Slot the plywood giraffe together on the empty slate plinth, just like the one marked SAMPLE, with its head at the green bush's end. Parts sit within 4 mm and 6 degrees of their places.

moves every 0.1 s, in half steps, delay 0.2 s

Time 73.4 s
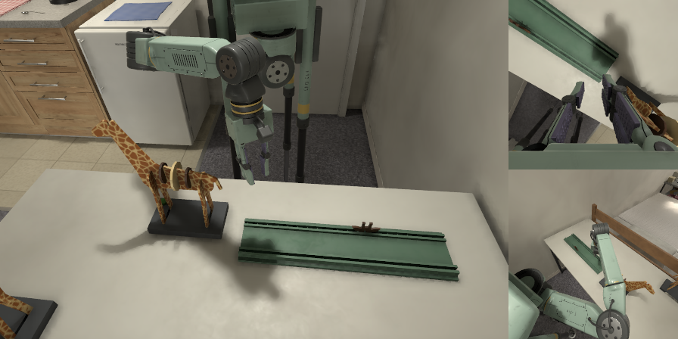C543 R497622379508599485411500453030e427580447

R593526488493462492500
R596526487493462492500
R596528487491462491500
R593530488492462489500e536540437
R593532488494462490500
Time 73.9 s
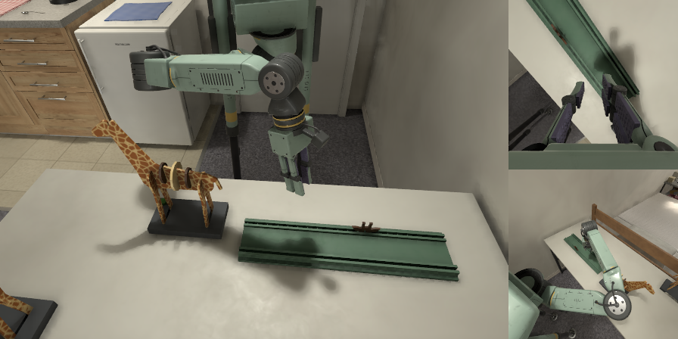C543 R522628375519597483433500426030e434586431

R593534488494462490500
R589538488494464490500
R583540490496464489500
R573544492498466490500
R560544492497472492500
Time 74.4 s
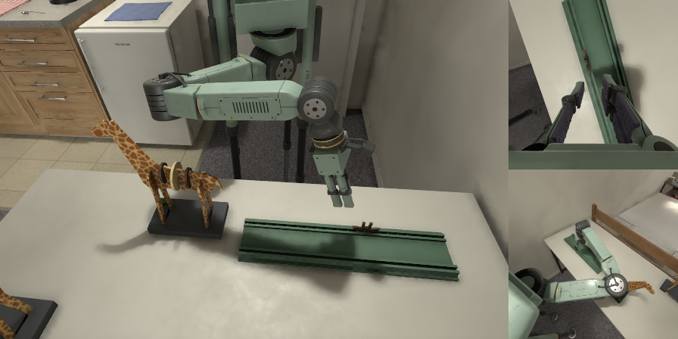C543 R547637372533594486462500407030e445595414

R541540494497478492500
R521534497498484495500
R508526497500490496500
R503518499499496497500
R500510500
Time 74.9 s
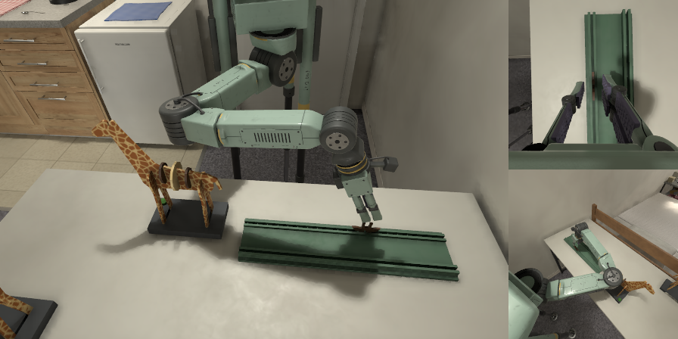C543 R561648371541591494486500401030e452605406

hold
R498502499
hold
hold
hold
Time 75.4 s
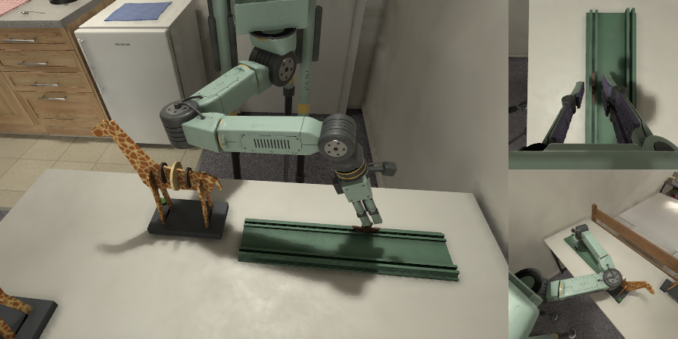C543 R562651371542590495488500401030e452607407

R497512501
R496526500500502500488
R497540501
R497546501
R500534500
R500516500
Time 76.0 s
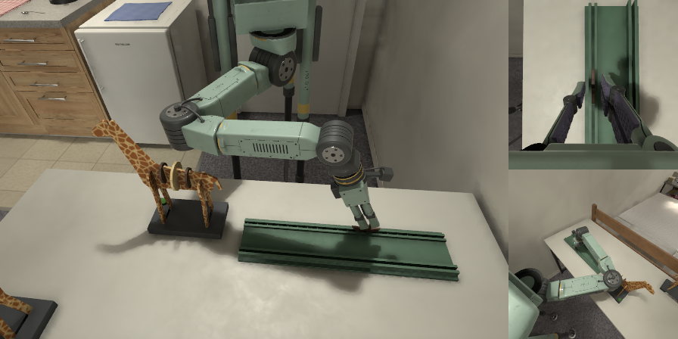C543 R561656370542590494487500401023e451610407

hold
hold
R500500500499500502482
hold
R500500500
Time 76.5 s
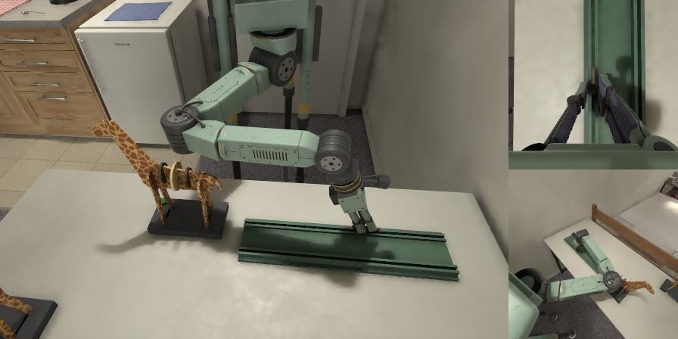C543 R561661371542590494487500401018e451612408

hold
hold
hold
hold
hold
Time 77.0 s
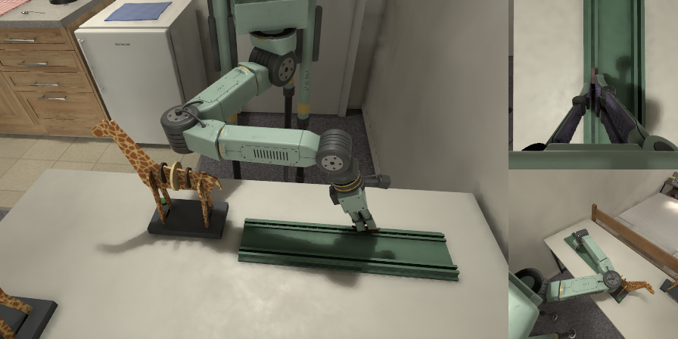C543 R561661371542591494487499401005e451612407

R497480501
R491458500500504500500
R469446505502512501500
R447444507501520498500
R426440510501526498500
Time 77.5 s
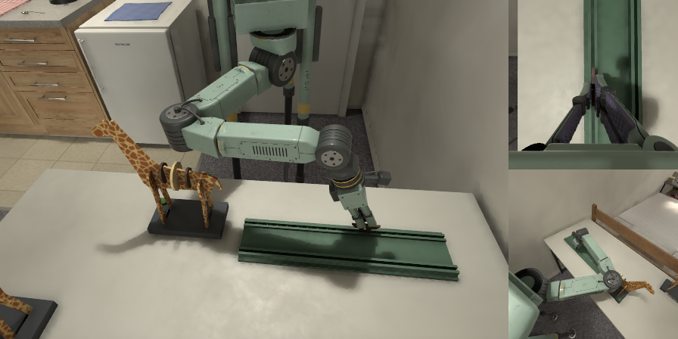C543 R560656371542591493486499401005e451609408

R413438513502528501500e443474561
R409438513502530501500
R407438512502530501500
R407440512500528500500
R404442513500530500500
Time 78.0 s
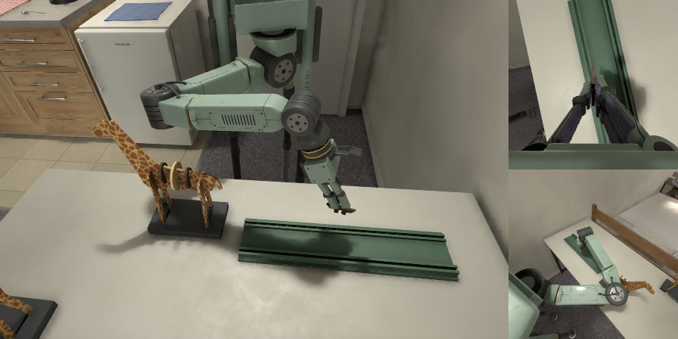C543 R541640373539590484463500407005e437602422

R404442513502530501500
R404442513502530501500
R403442512502530501500
R403444512502530501500
R404444513502530501500
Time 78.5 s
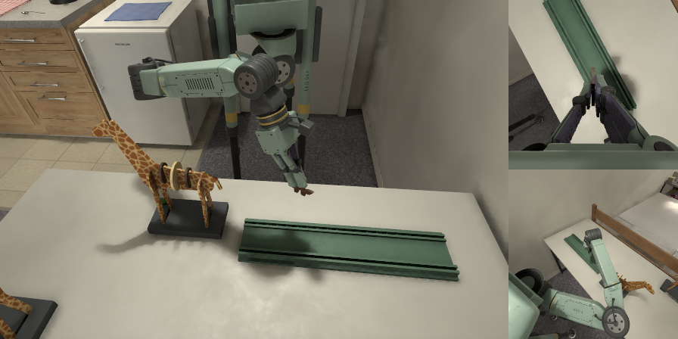C543 R516625377534590474440500420005e425596444

R402444514500532500500
R402444514500530500500
R403446512502530501500
R404448513502530501500
R400446513500532500500
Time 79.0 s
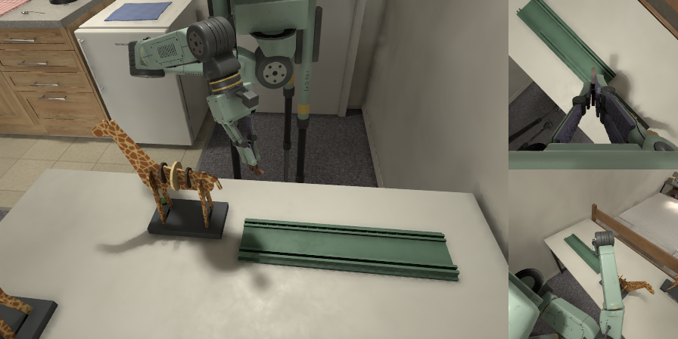C543 R490610381526590466420500440005e420591464

R402446514500530500500
R404448513501530503500
R400448513501530503500
R400448513500530500500
R402450514500530500500
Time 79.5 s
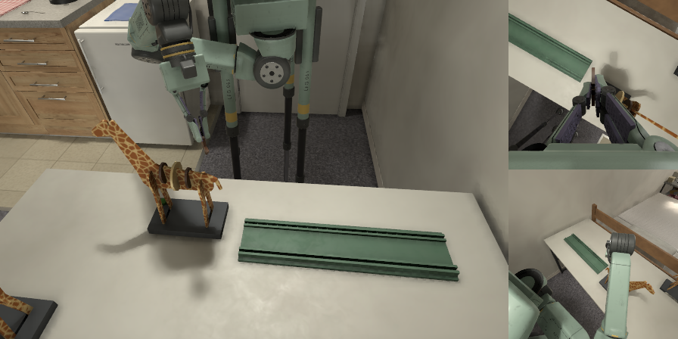C543 R464595385515591461407500464005e420586479

R400450513501530503500
R402452514501530503500
R402454514499530502500
R408462514499528502500
R419470511500524500500
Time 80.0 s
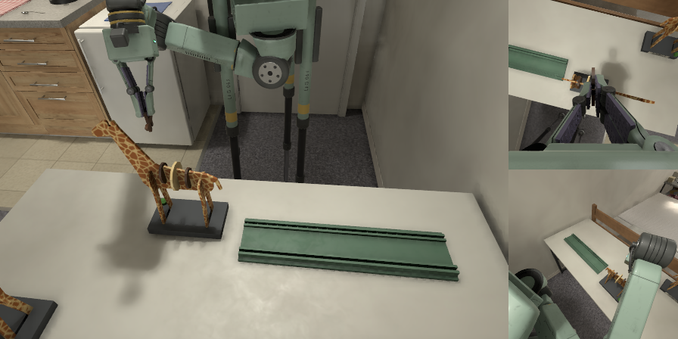C543 R438582388504591458400500491005e422579486

R437482506500520500500
R455496505499514502500
R476508504
R493512501
R500510500
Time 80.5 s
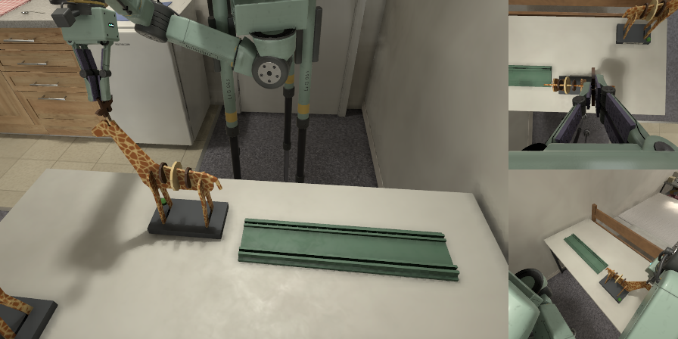C543 R418575391496591458401501511005e424575489

R500506500
hold
hold
hold
R503502499502500501500
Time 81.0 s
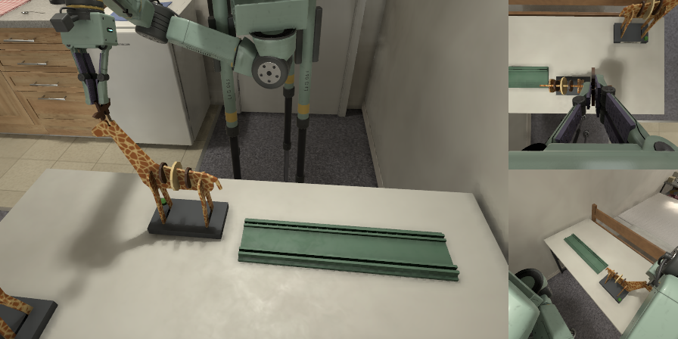C543 R417577392495591458401500512005e424576490

R505506498
R505510498
R502512501500502500500
R499516502
R500518500
R500522500
